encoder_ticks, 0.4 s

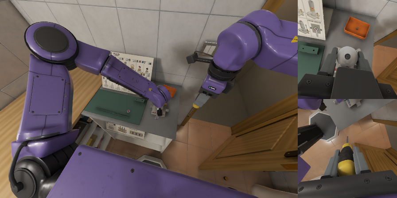R joints 145 40 67 115 98 107 -39, 377 -119 357, 0 0 -100, 94 -33 0, 30. L joints 127 16 51 120 -97 -70 132, 507 37 180, 67 1 -75, 0 -100 -1, 47. Torso joints 805. Base. Head 14 54. Camera 121 16 661, 56 14 -81, 25 -97 0
3693,2505,2806,3359,3165,3263,1602,30,3494,2234,2634,3412,939,1255,3545,47,805,0,0,2048,2210,2668

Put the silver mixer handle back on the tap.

3693,2507,2806,3361,3165,3264,1603,20,3477,2217,2628,3405,914,1261,3563,36,806,0,0,2048,2208,2667
